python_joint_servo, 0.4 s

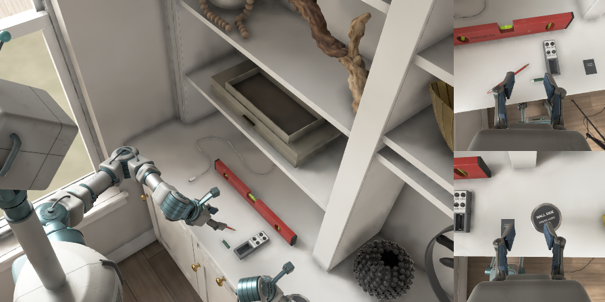R joints 64 53 -57 121 -129 85 53, 540 -228 99, 56 5 -83, 9 -100 0, 55. L joints 77 33 -71 125 -136 98 74, 504 74 133, 63 -7 -77, -12 -99 0, 56. Torso joints 320. Base. Camera 118 -590 1356, 35 55 -75, 84 -54 0
right.servo_j([1.125, 0.932, -0.999, 2.110, -2.245, 1.487, 0.923])
right.gripper.move(0.055)
left.servo_j([1.342, 0.577, -1.233, 2.189, -2.366, 1.705, 1.292])
left.gripper.move(0.056)
torso.move(0.320)
base.move(0.000, 0.000, 0.000)

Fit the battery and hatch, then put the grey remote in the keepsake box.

right.servo_j([1.116, 0.914, -1.013, 2.087, -2.275, 1.487, 0.937])
left.servo_j([1.258, 0.444, -1.324, 2.023, -2.469, 1.705, 1.402])
